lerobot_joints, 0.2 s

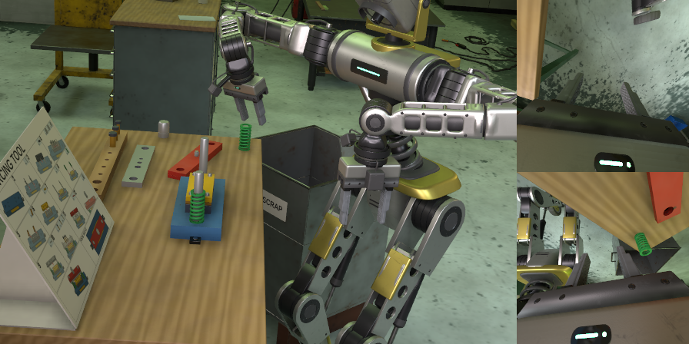R joints 103 82 -103 138 -70 101 45, 210 -288 144, -38 0 -93, 19 -98 -7, 49. L joints 112 66 -112 118 -84 84 -66, 380 280 141, 0 0 -100, -90 44 0, 68. Torso joints 381. Base. Camera 1493 1271 833, -60 -71 -38, -78 62 7
{"right_j1.pos": 103.2, "right_j2.pos": 82.0, "right_j3.pos": -103.1, "right_j4.pos": 138.0, "right_j5.pos": -70.4, "right_j6.pos": 101.2, "right_j7.pos": 45.4, "right_grip.pos": 45, "left_j1.pos": 111.6, "left_j2.pos": 66.4, "left_j3.pos": -112.1, "left_j4.pos": 118.4, "left_j5.pos": -83.7, "left_j6.pos": 83.9, "left_j7.pos": -66.0, "left_grip.pos": 62, "t1.pos": 381.0, "forward.pos": 0.0, "left.pos": 0.0, "turn_left.pos": 0.0}

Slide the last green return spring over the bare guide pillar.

{"right_j1.pos": 101.7, "right_j2.pos": 94.1, "right_j3.pos": -103.3, "right_j4.pos": 137.7, "right_j5.pos": -73.1, "right_j6.pos": 106.9, "right_j7.pos": 41.8, "right_grip.pos": 45, "left_j1.pos": 111.6, "left_j2.pos": 66.4, "left_j3.pos": -112.2, "left_j4.pos": 118.4, "left_j5.pos": -83.7, "left_j6.pos": 83.9, "left_j7.pos": -65.9, "left_grip.pos": 62, "t1.pos": 381.0, "forward.pos": 0.1, "left.pos": 0.0, "turn_left.pos": 0.0}
